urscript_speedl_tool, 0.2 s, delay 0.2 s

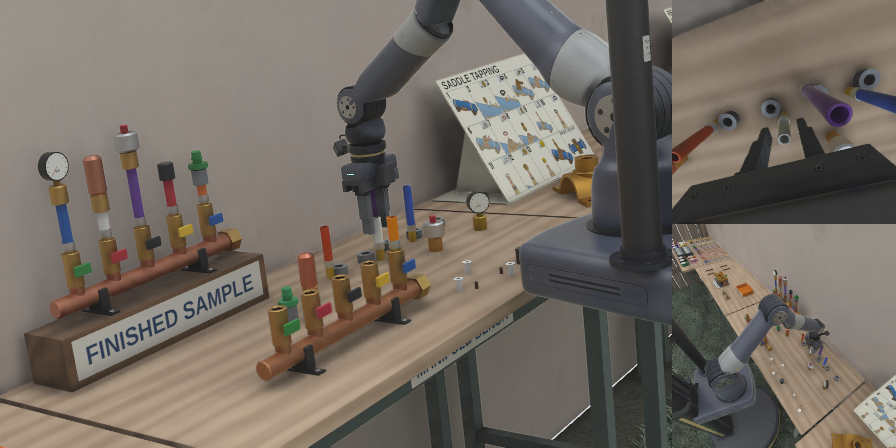R 11 494 1967, 0 100 0, 62 0 78, 38. Base. Camera 562, -3 24 97, 99 13 0

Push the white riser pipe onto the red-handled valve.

speedl(in_tool([-0.001, -0.002, 0.004, 0.00, 0.00, 0.00]), a=5)
rq_move(255)
set_base([0.000, 0.000, 0.00])
